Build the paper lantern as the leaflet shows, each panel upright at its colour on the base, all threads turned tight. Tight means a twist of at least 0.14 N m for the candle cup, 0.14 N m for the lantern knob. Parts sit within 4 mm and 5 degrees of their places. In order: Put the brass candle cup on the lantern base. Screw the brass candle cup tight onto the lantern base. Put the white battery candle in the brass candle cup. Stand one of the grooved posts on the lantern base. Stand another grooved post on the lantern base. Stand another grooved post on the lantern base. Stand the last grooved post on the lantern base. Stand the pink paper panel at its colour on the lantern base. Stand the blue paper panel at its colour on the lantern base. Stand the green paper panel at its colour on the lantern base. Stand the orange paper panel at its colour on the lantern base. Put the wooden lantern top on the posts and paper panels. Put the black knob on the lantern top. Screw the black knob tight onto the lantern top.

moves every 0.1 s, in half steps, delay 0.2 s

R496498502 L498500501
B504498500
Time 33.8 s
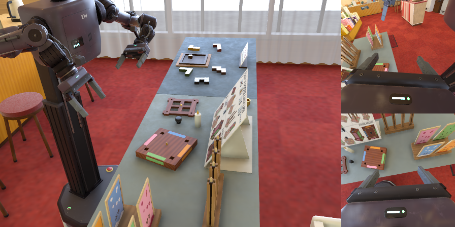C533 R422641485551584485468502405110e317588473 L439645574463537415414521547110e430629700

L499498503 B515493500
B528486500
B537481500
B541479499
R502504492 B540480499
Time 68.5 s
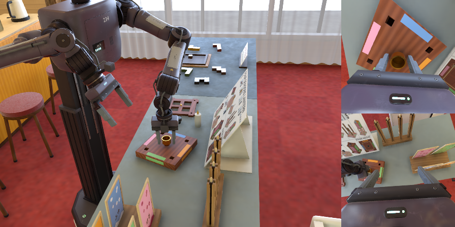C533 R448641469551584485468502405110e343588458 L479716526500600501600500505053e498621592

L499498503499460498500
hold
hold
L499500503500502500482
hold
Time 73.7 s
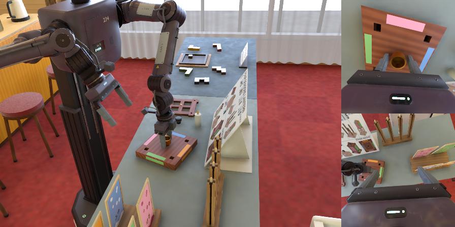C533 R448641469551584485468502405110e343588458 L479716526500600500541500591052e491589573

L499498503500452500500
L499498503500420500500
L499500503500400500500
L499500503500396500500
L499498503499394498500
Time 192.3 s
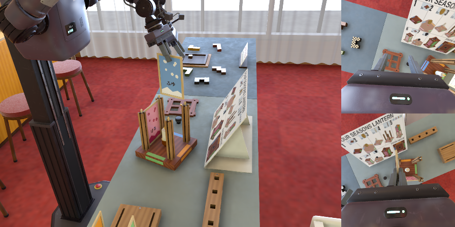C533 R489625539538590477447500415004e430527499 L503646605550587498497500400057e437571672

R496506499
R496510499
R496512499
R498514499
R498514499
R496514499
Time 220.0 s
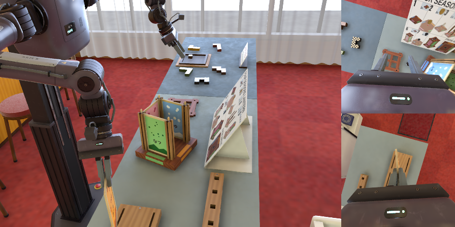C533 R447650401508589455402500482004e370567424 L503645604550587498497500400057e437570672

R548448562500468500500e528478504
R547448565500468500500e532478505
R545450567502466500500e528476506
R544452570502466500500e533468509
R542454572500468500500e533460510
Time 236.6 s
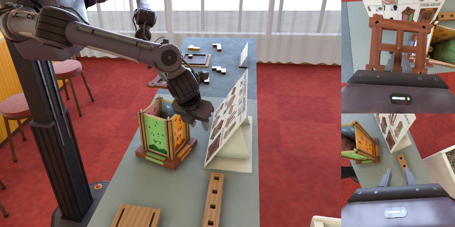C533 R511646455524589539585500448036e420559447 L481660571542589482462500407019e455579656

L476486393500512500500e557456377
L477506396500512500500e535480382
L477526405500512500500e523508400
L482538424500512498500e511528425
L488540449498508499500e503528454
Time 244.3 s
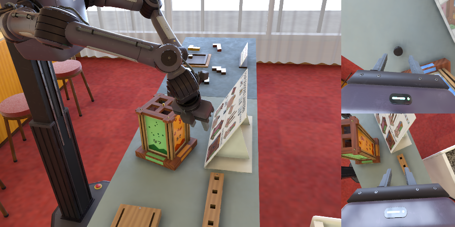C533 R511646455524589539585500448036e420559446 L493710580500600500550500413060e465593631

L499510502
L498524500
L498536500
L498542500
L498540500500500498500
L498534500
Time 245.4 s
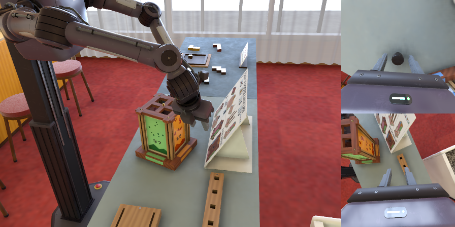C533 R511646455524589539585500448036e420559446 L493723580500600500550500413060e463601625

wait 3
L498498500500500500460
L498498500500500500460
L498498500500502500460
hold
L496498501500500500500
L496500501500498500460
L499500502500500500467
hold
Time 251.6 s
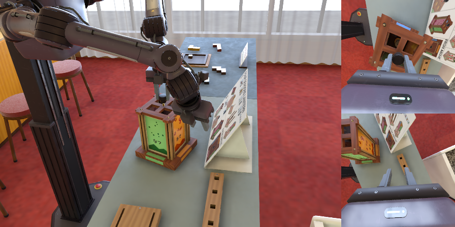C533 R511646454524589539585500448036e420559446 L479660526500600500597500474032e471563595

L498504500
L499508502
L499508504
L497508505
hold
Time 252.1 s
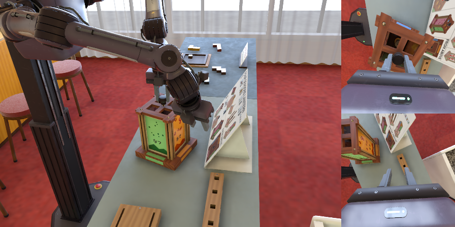C533 R511646454524589539585500448036e420559446 L479662526500600500597500474032e471564594

hold
hold
L499500502500500498504
L499502502500504498500
L497504503500516500500
L499504502500534500500
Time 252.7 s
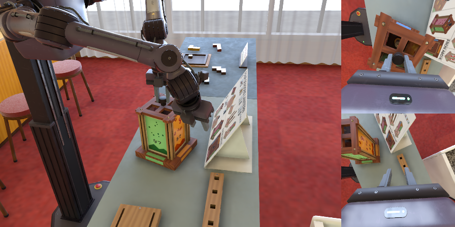C533 R511646455524589539585500448036e420559446 L479663526501600500597499474032e471565594

L499502502500564500500
L499502504500592500500e494474483
L499502504500606500500
L499502504500610500500
L499502504500608500500
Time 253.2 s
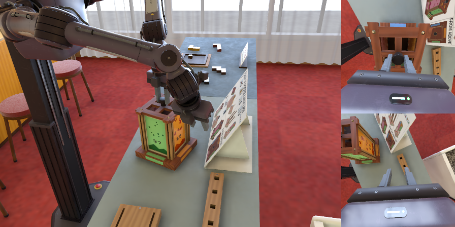C533 R511646455524589539585500448036e420559446 L479664526500600500575500433032e471561592

L497502505500608500500
L497502505500608500500e488468476
L499502502500608498500
L499502502500608498500e492484483
L497502505500608500500e495496489
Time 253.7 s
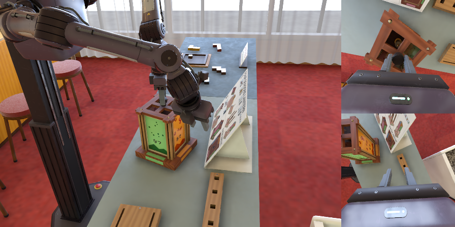C533 R511646455524589539585500448036e420559446 L479664526500600500483500402032e468553589

L499502504500608500500e499502494
L499502502500608500500e501508496
L499502502502608500500e501508496
L497502505500608500500e499502494
L497502503500608500500e499502496
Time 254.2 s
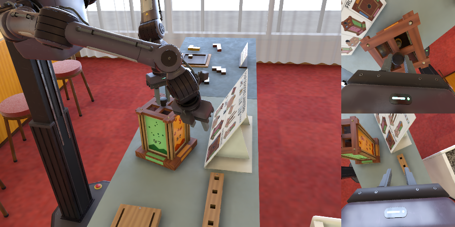C533 R511646455524589539585500448036e420559446 L479664526500600500407500463032e467550587

L497502503500608498500e501508496
L499502502500608500500e498502492
L499500504500608500500e498502492
L499500504500608498500
L499500502500608498500
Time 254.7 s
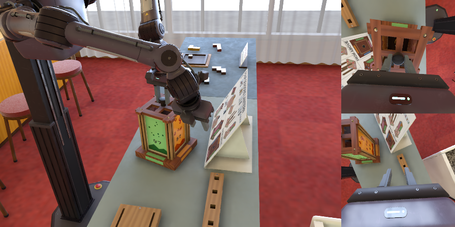C533 R511646455524589539585500448036e420559446 L479664526500600500420500560032e467549586

L499500502500608498500
L499500502500600500500
L497500503500562500500
L497500505500522500500
hold
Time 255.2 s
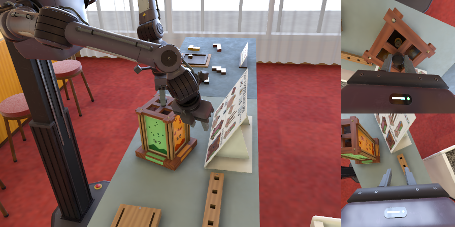C533 R511646454524589539585500448036e420559446 L479664526500600500506500600032e463543582

hold
L499500502
L499500502500500500514
hold
hold
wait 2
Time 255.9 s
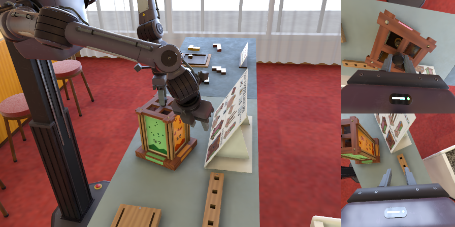C533 R511646454524589539585500448036e420559446 L479664526500600500517500599032e463542581

hold
L499498502500496500500
L497498503500484500500
L497498503500466500500
L497498503500436500500
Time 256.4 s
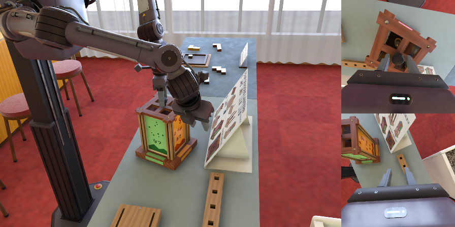C533 R511646455524589539585500448036e420559446 L479664526500600500515500599046e463542581

L499500502500408500500
L499500504500396498500
L499498504500394498500
L499498502498394500500
L499498502498394500500
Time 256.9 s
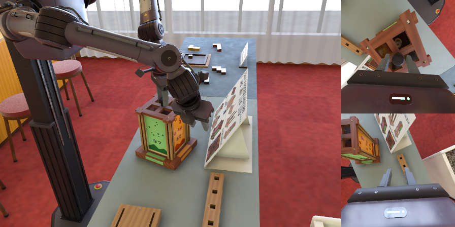C533 R511646454524589539585500448036e420559446 L479664526500600500451500587046e466548585

L497500503500394500500
L497500503500396500500
L499498502500394500500
L499498502500394500500
L497500503500396500500
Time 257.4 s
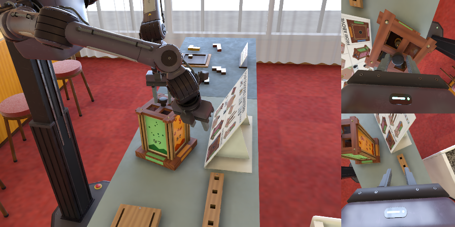C533 R511646455524589539585500448036e420559446 L479664526500600500400500506046e470557591

L499500504500394498500
L499498502500394498500e503528505
Re510506506 L497498503498394500500e500520502
Re510506506 L497500503498394500500e500508498
L499500502500394500500e501498494
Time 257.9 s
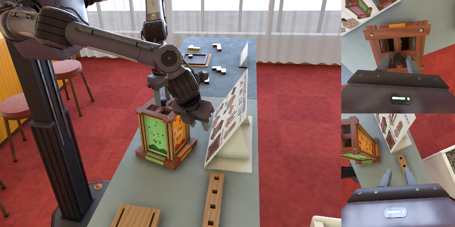C533 R511646455524589539585500448036e420559446 L479664526501600500441500419046e471566594

Re510506508 L497498503500394500500e498502492
L499498502500394500500e499502494
L499498502500394500500e501506496
L499498502500394500500e498498492
L497500505500394500500
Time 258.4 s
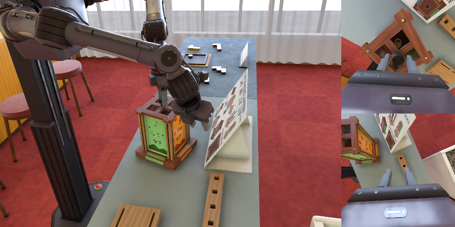C533 R511646454524589539585500448036e420559446 L479664526500600500537500407046e471566595

L497498503500394500500e501502496
Re510504508 L499498504498394500500e499496496
Re510508508 L499498502498394500500e499496494
L497500505500394500500e499506496
L499498502500394500500e501504496
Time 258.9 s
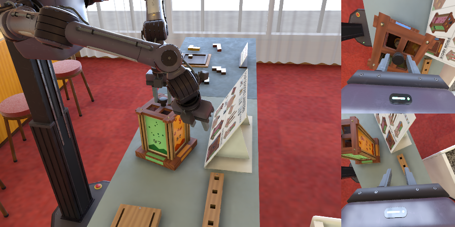C533 R511646455524589539585500448036e420558446 L479664526500600500598500481046e471566595

L499500502500394500500e501498494
L497498503500402500500e499502494
L497498503500440500500
L499498504500478500500
hold
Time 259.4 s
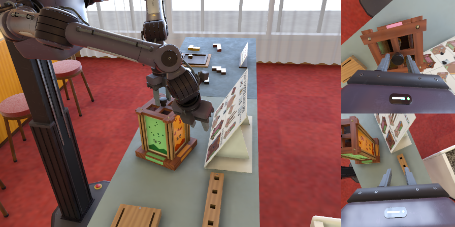C533 R511646454524589539585500448036e420559446 L479664526500600500570500571046e471566594

L499498502498500500481
hold
hold
hold
hold
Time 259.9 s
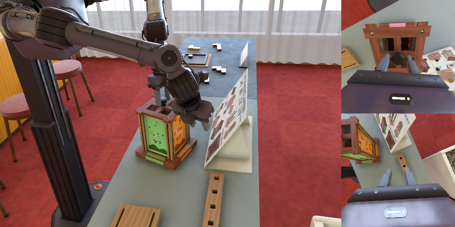C533 R511646455524589539585500448036e420559446 L479664526500600500563500578046e472567595

hold
L497500503500502500494
L497500503500516500500
L499502504500534500500
L499502504500564500500e497482488
L499502502501592498500
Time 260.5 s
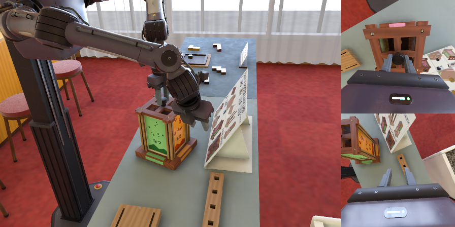C533 R511646455524589539585500448036e420559446 L479664526500600500567500574032e471567595

L499502502501606498500
L499502504500608500500e494472483
L497502505500606500500
L499502504500606498500e491470480
L499500504500606500500
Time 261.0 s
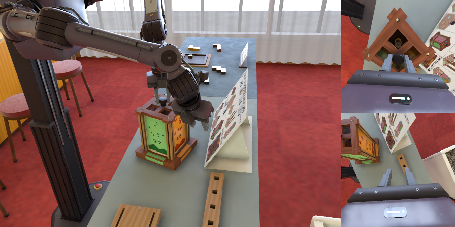C533 R511646454524589539585500448036e420559446 L479664526500600500600500502032e470560592

L499500504500606500500
L499500502500606498500e486468475
L497500503500606498500e491484481
L497500505500606500500e498502492
L499500504500606500500e499502494
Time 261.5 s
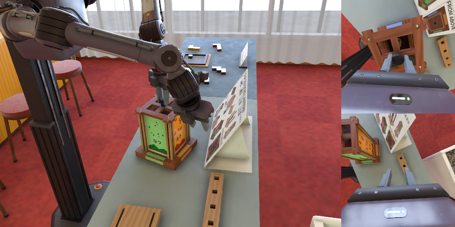C533 R511646455524589539585500448036e420559446 L479664526500600500556500417032e468551587

L499500502500606500500e498502492
L499500502500606500500e501508496
L499500502500606498500e499502494
L499500502500608500500e499502494
L497500503500608500500e501508498
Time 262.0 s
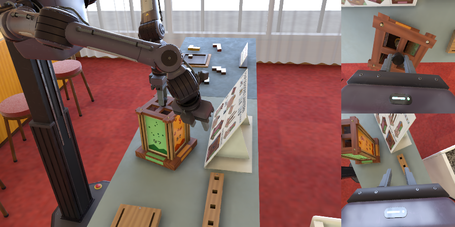C533 R511646455524589539585500448036e420559446 L479664526500600500460500408032e467550587

L499500504500606500500e499502496
L499500504500606500500e498502492
L499500502500606498500e501508498
L499500502500606498500e501508498
L499500502500606500500e499502494
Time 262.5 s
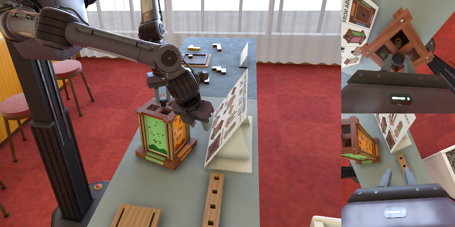C533 R511646455524589539585500448036e420559446 L479664526500600500401500485032e467550587

L499500502500606500500e498502492
L499500502500606498500e498502492
L499500504500606498500e499500494
L499500502500606500500
L499500502500606500500
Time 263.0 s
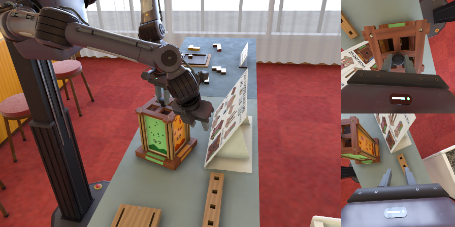C533 R511646455524589539585500448036e420559446 L479664526500600500434500575032e467549586

L497500503500600498500
L497500505500562500500
L499500504500522500500
hold
hold
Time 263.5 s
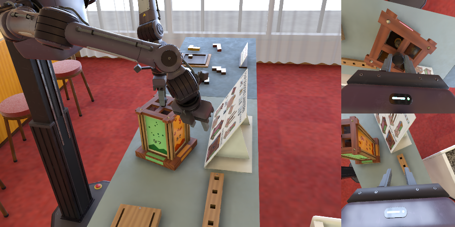C533 R511646454524589539585500448036e420559446 L479664526500600500515500599032e464544582

L499500502500500500514
hold
hold
hold
hold
hold
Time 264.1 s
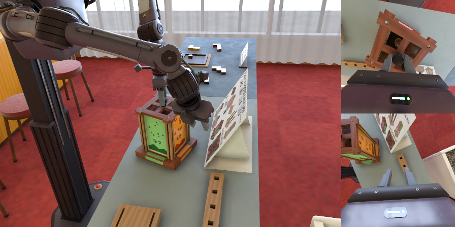C533 R511646454524589539585500448036e420559446 L479664526500600500516500599039e464544582

L497496503500496500500
L497496503500484500500
L499498502500466500500
L499498502500436500500
L499498504500408498500
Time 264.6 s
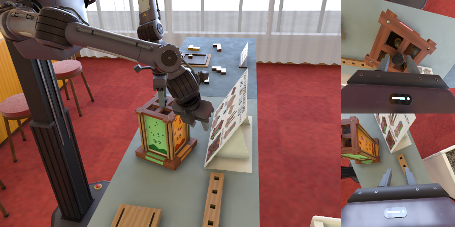C533 R511646455524589539585500448036e420559446 L479664526500600500508500600046e464544583

L499500504498396499500
L499500502498394500500
L499498502500394500500
L497498503500394500500
L497500503500394500500
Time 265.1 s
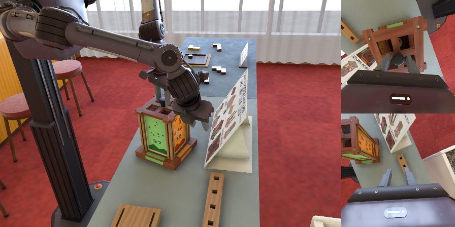C533 R511646455524589539585500448036e420559446 L479664526500600500428500569046e468551588

L499500502500396500500
L499498502500394500500
L497498503498394500500
L497500505498394500500
L499500504500394500500e503526505
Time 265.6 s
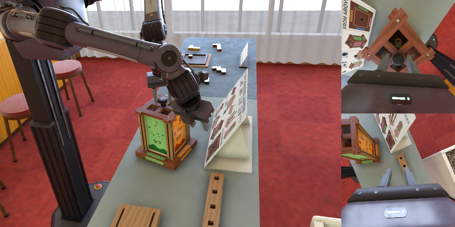C533 R511646454524589539585500448036e420559446 L479664526500600500403500476046e471561592

L499498502500394500500
Re510506506 L497498503500394500500e499510496
Re510508508 L499498502500394500500e499502494
Re511508510 L497498503500396500500e498500492
L497500503500394500500e501504496
